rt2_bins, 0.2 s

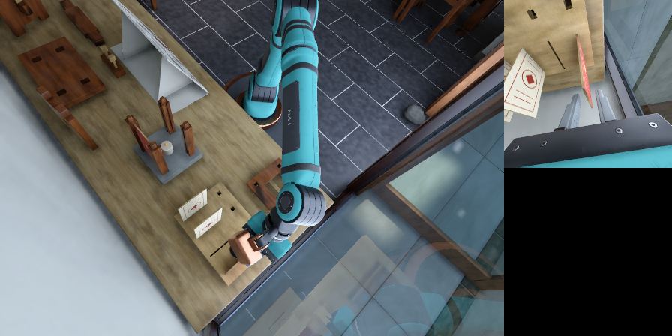R 460 755 178, 55 21 -81, -38 93 -2, 28. Camera 561 812 919, -25 -35 -90, -93 34 12

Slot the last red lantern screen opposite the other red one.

0 134 130 119 128 128 128 190
